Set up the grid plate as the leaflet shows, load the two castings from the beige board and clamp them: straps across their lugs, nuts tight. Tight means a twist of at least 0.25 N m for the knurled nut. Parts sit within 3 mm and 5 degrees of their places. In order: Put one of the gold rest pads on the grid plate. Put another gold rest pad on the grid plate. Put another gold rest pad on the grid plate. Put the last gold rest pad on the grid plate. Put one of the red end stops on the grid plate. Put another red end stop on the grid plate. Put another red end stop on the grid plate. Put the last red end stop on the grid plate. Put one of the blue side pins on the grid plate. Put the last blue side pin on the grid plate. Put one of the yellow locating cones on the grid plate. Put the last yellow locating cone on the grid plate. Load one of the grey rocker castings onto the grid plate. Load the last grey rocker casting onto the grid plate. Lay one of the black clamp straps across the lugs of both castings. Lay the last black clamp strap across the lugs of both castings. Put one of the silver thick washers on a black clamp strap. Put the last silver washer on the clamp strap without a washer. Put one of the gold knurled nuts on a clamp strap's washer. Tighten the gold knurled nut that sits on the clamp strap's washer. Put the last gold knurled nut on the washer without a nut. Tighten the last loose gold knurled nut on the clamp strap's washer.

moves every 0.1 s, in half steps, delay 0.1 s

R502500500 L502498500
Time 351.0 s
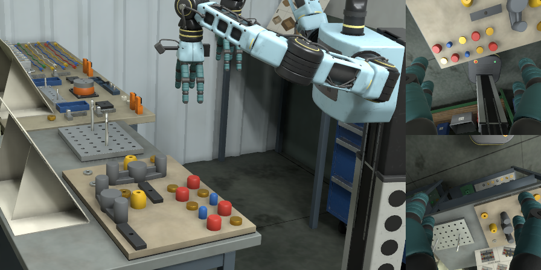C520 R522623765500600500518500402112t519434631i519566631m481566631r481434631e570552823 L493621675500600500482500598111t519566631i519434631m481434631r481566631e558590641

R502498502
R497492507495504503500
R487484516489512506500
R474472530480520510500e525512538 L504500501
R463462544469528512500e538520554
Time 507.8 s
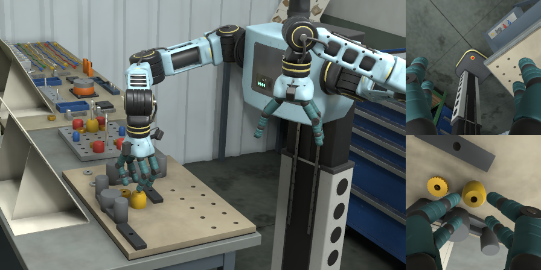C520 R462682662500600501579501438033t518476631i519525631m481524631r481476631e462624739 L550621602500600500403500523111t519566631i519434631m481434631r481566631e620594614

hold
hold
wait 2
R497500506
hold
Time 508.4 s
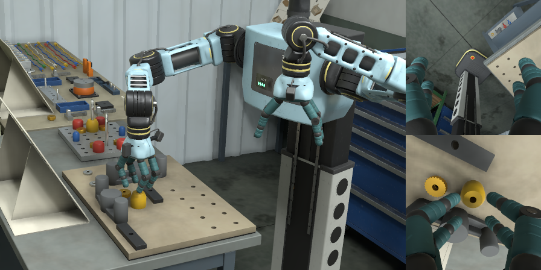C520 R462683662500600500578500438033t518476631i519525631m481524631r481476631e462625739 L550621602500600500403500523111t519566631i519434631m481434631r481566631e620594614

R497500506
hold
hold
hold
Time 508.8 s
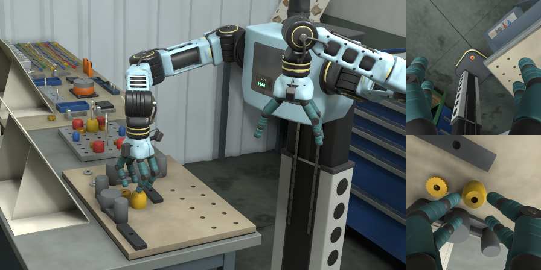C520 R462683663500600500578500438033t518476631i519525631m481524631r481476631e462625740 L550621602500600500403500523111t519566631i519434631m481434631r481566631e620594614

R504518507t500497500i500503500m500503500r500497500
R509536508
R509548508
R506548505
R503534506
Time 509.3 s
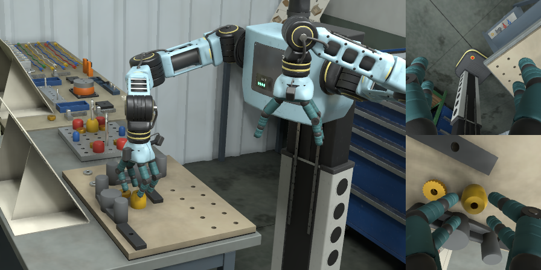C520 R463688664500600500578500438038t518473631i519527631m481527631r481473631e462627740 L550621602500600500403500523111t519566631i519434631m481434631r481566631e620594614

R500520503
hold
hold
hold
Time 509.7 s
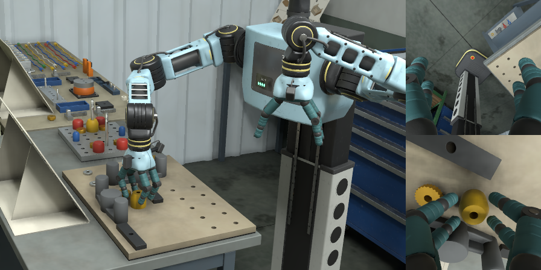C520 R463691664500600500578500438039t518473631i519527631m481527631r481473631e463628740 L550621602500600500403500523111t519566631i519434631m481434631r481566631e620594614

hold
Rt500512500i500488500m500489500r500512500
R502498504500498500500
Rt500508500i500489500m500489500r500511500
Rt500503498i500494497m500494498r500505498
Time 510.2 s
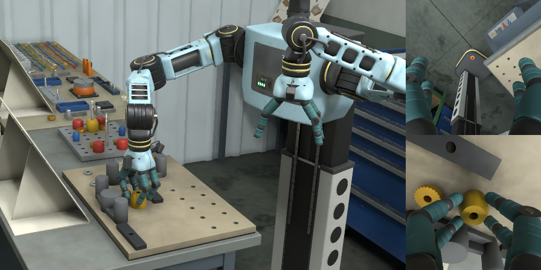C520 R463691664500600500579500438024t518481632i519520632m481521631r481480632e463628740 L550621602500600500403500523111t519566631i519434631m481434631r481566631e620594614

Rt500509495i500485493m500486494r500514494
Rt500511495i500483493m500484493r500516493
Ri500485494
R500494503t500509497
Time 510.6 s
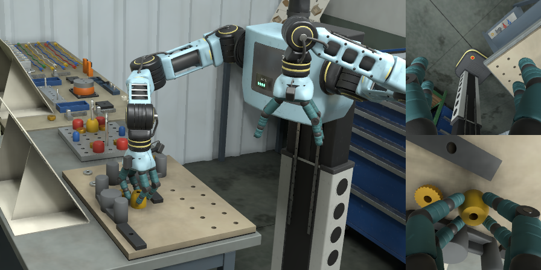C520 R463691664500600500579500439021t519482630i519519631m481519631r481481631e463628740 L550621602500600500403500523111t519566631i519434631m481434631r481566631e620594614

R500478503
R497458509500502500500
R491436530500500500500e481468526
R481422556500498500500
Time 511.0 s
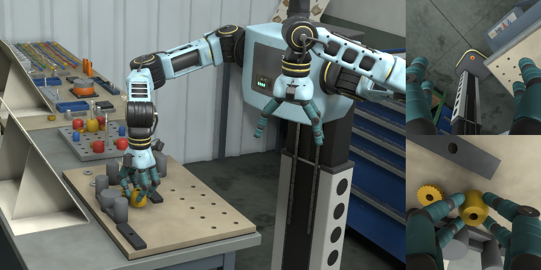C520 R463688664500600501579500438021t519482630i519519631m481519631r481481631e461626741 L550621602500600500403500523111t519566631i519434631m481434631r481566631e620594614

R470422587500494500500t500511496i500483493m500483493r500517493
R462430613500490500500t500512496i500480492m500481492r500520492
R456444632500486500500t500514495i500478491m500478491r500522490
R453456640500484500500
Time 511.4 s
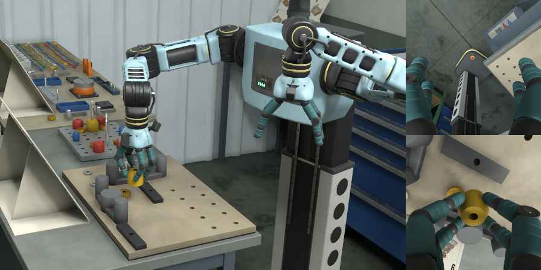C520 R458677677500600500581500441020t519482630i519519631m481519630r481481631e456621756 L550621602500600500403500523111t519566631i519434631m481434631r481566631e620594614

R452466644501484499500
R451470646501486499500t499513495
R451474646501486499500
R451474646503486500500
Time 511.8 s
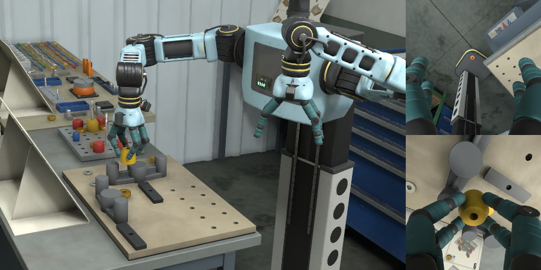C520 R451671698500600499585500448020t519483630i519519631m481519630r481482631e456618778 L550621603500600500403500523111t519566631i519434631m481434631r481566631e620594614

R452474647503484500500
R452474647503484500500
R452474647503484500500
R451474646503486500500
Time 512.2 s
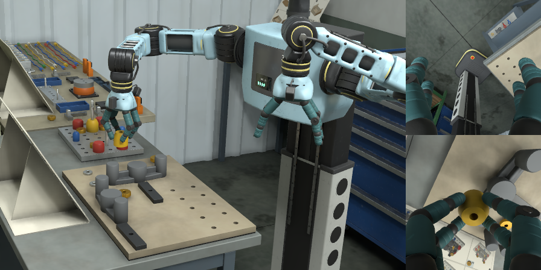C520 R443668721500600499589500455020t519483630i519518631m481519630r481482631e463613798 L549621603500600500403500523111t519566631i519434631m481434631r481566631e620594614

R451474646501486499500
R451474646501486499500
R452474647500486500500
R452474644501486501500
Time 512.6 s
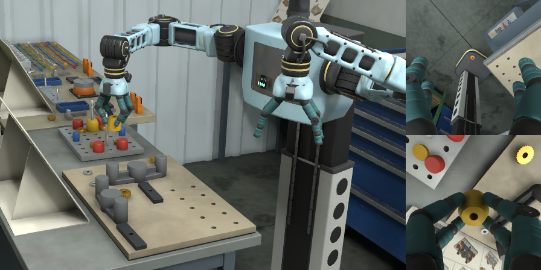C520 R436664743500600499592499462020t519483630i519518631m481519630r481482631e473609813 L549621603500600500403500523111t519566631i519434631m481434631r481566631e620594614

R456476634501488501500
R461478620e548486542
R470490593503494500500e533496529
R481498564
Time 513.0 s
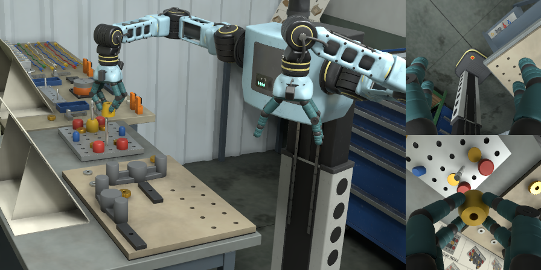C520 R429661763500600499595500468020t519483630i519518631m481519630r481482630e482606820 L549621603500600500403500523111t519566631i519434631m481434631r481566631e620594614

R491504536
R498502517501500501500
hold
Ri501478490m501478490r501522490
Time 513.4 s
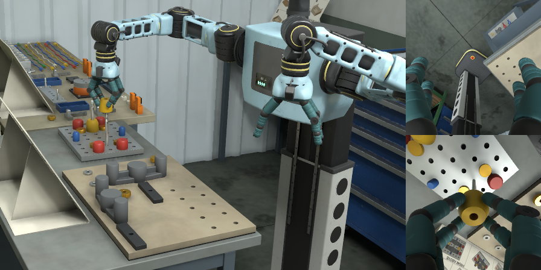C520 R427661769500600500595500469020t519483630i519518631m481519630r481482630e483606822 L549621603500600500403500523111t519566631i519434631m481434631r481566631e620594614

hold
R501498501
hold
R504500501t499512496i501479491m501478490r501522490
R506504500
R507508501
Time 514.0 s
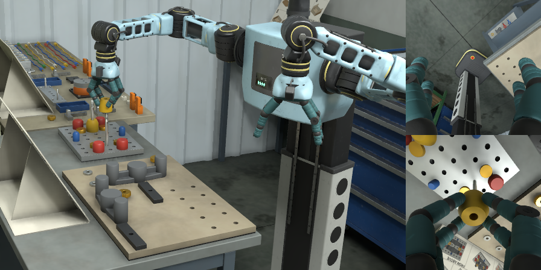C520 R427661770500600500595500469020t519483630i519518630m481519630r481482630e483606822 L549621603500600500403500523111t519566631i519434631m481434631r481566631e620594614

R507516501
R504532501i501479491m501478490r501522490
R504550501i501479491m501478490r501522490
R503574500i501479491m501478490r501522490
